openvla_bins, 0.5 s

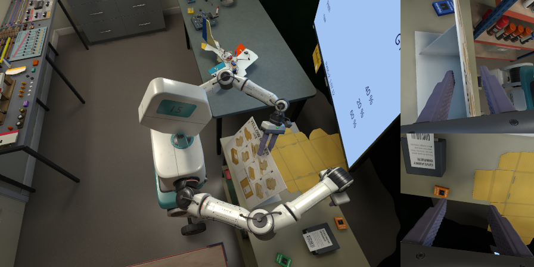R 549 264 970, 32 44 84, -21 -83 51, 70. L 327 100 1157, -23 91 36, -87 -3 -49, 44. Base. Camera 1303, -7 -51 -86

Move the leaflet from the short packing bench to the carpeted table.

128 128 128 128 128 128 140 128 128 129 127 127 127 3 128 128 128
